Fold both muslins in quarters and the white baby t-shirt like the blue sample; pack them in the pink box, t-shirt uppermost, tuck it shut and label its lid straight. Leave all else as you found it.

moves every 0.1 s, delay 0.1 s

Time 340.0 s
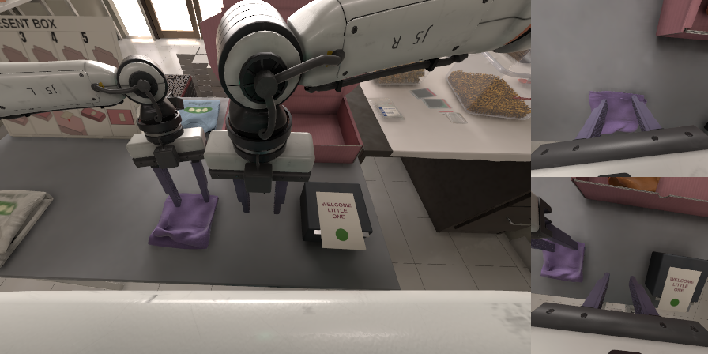C555 R496587293500600500600500495046e571511301 L454606306503597474599501517056e387529288 E500555

L500503500
hold
hold
hold
L500502500
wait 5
L499503500500500499504
L498503500500501499500
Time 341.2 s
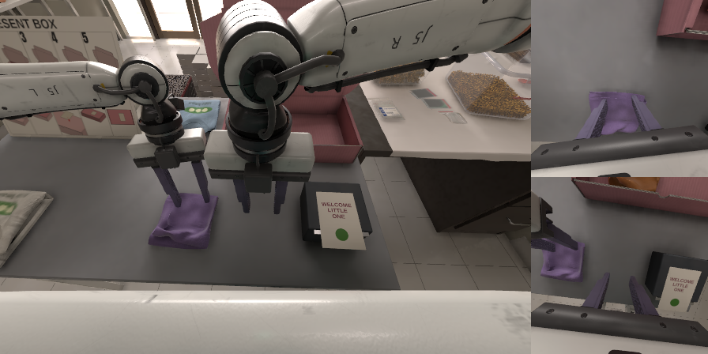C555 R496587293500600500600500495046e570511301 L454606306503597474599501517056e387529288 E500555

L498502500500502500508
L497502500500503500500
L496502500500503499509
L496502500500502499500
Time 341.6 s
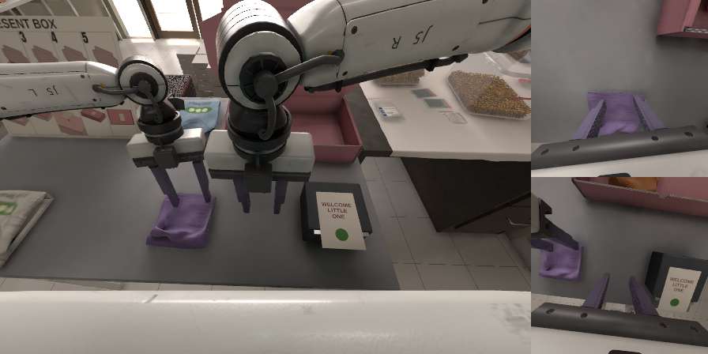C555 R496587293500600500600500495046e570511301 L453606306503597474599501514068e386529288 E500555

L497503500500502500504
L497503500500502500500
L497502501500502500504
L497502501500503500500
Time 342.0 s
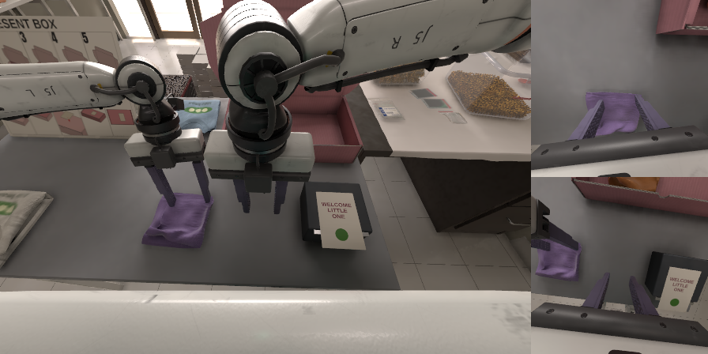C555 R496587293500600500600500495046e570511301 L452606307502597474599501511075e386529288 E500555

L497503500500503499503
L497502500
hold
hold
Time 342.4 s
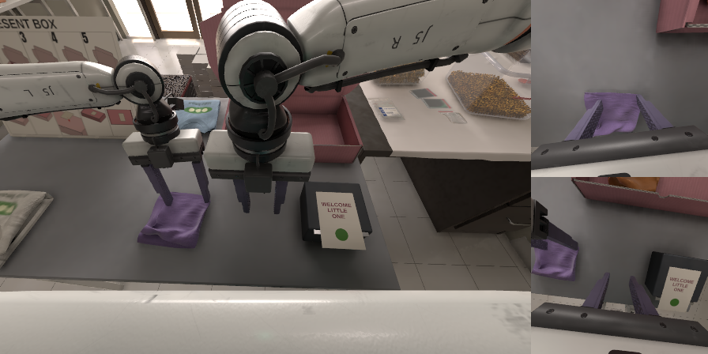C555 R496587293500600500600500495046e571511301 L451606307502597474600501508078e386530287 E500555

hold
L499499501500501500490
L499495501
R499500500 L500490500
R498500500 L501486500500500500483
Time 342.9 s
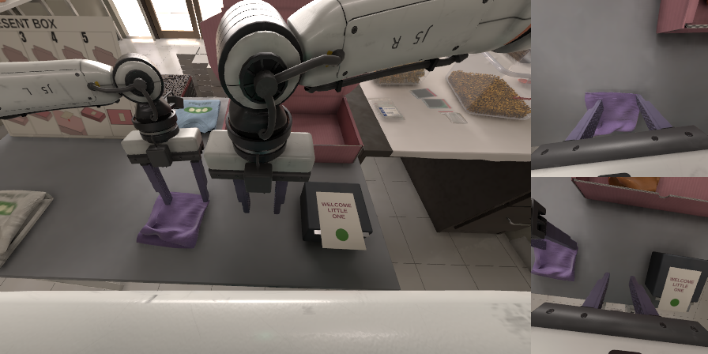C555 R496587293500600500600500495046e570511301 L451604307501597474600501507068e386529287 E500555

R497500500 L500483500
R497501500 L500481500500501499500
R495501500 L497482500501505499500
R493500501e493497500 L494484501503510498500
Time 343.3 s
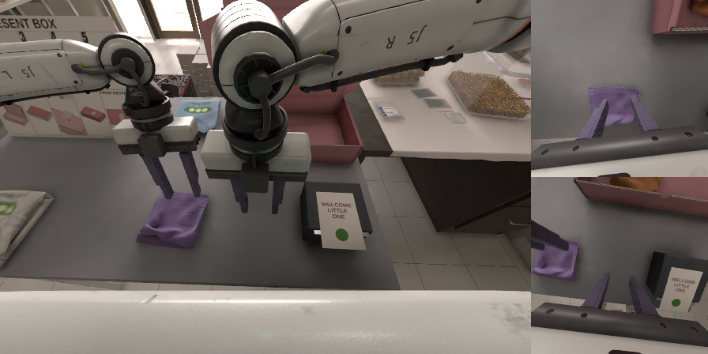C555 R495587293500600500600500495046e569511301 L451597307501597475600500506051e385526286 E500555

R491500501 L487483502504514498500
R489501501 L480483503505515498500
R487502501 L472484504505516498500
R485502501 L466485504504517497500
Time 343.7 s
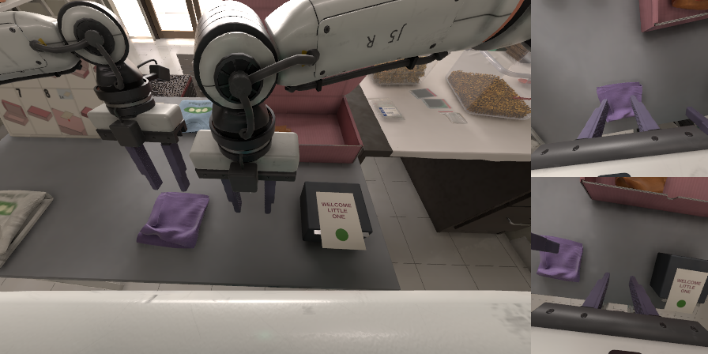C555 R491588293500600500600500495046e564511301 L444589308500598481599497485051e379524280 E500555

R484502501 L462487504504517497500
R483502501 L461489504505517498500
R483502501 L461491504505517498500
R483503501 L462494504505517498500
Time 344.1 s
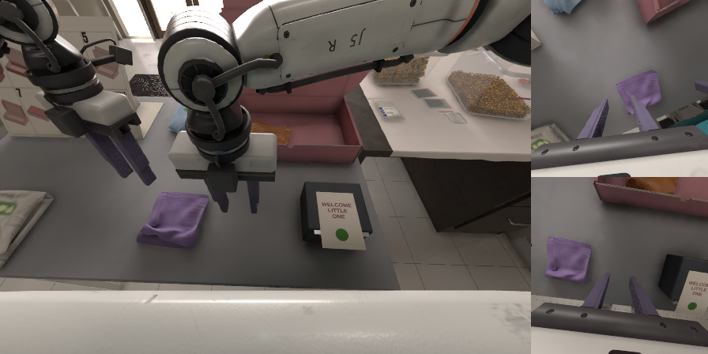C555 R483589294500600500600500495046e556512302 L427584310500599489591495459051e370526267 E500555

R483503501 L464496503504517499500e486503473
R482503502 L466497501503517499500e490502477
R480503502 L468498501502517499500
R478503502 L468499500502518500500
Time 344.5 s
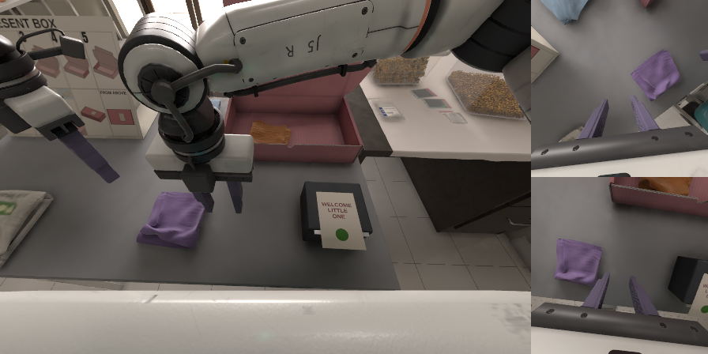C555 R475590295500600500600500495046e548513302 L412582311501600494577495437051e365528256 E500555

R476504502500500501500 L469499500502518500500
R476504502 L468499499502518500500
R477504502 L467499499502518500500
R479505501501500501500 L467499499502517500500
